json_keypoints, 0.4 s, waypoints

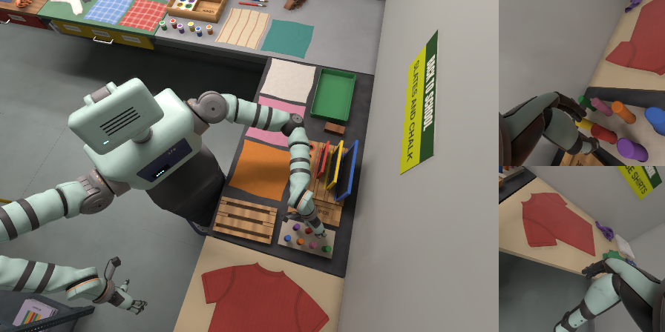R 345 -364 174, -12 0 -99, 99 0 -12, 81, tips 13 -10 103, 18 89 104, 3 90 105. L 595 245 112, 0 1 -100, -100 -8 0, 39, tips 12 -14 105, 17 -65 106, 3 -65 106. Base. Camera 546 46 1049, -30 19 -93, 66 75 -6
{"right": {"points": [359.1, -363.9, 293.1, 294.8, -364.0, 180.0, 394.7, -363.9, 167.9], "thumb": [12.6, -10.3, 103.3], "index": [17.8, 89.0, 104.3], "middle": [3.4, 89.6, 105.3]}, "left": {"points": [594.2, 244.6, 232.3, 565.1, 243.1, 112.2, 624.1, 247.6, 112.4], "thumb": [12.2, -13.5, 104.5], "index": [17.4, -65.2, 105.7], "middle": [3.1, -65.3, 105.7]}, "base": [0.0, 0.0, 0.000]}

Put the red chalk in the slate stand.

{"right": {"points": [360.1, -364.2, 291.8, 295.6, -364.3, 178.8, 395.4, -364.2, 166.6]}, "left": {"points": [595.4, 245.9, 204.7, 566.4, 243.7, 84.8, 623.6, 247.9, 84.7], "thumb": [12.3, -14.1, 104.5], "index": [17.4, -64.0, 105.7], "middle": [3.1, -63.7, 105.7]}, "base": [-0.1, 0.0, 0.000]}
